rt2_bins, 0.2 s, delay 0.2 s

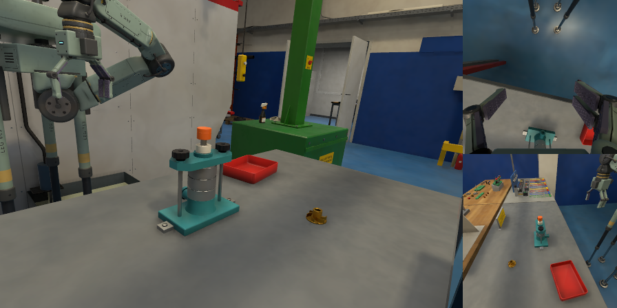R 494 -88 213, 0 0 -100, 1 100 0, 112. Base. Camera 1140 -497 273, -44 86 -27, 88 47 7

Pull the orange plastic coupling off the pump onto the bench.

0 153 117 133 128 129 116 127 128 128 128
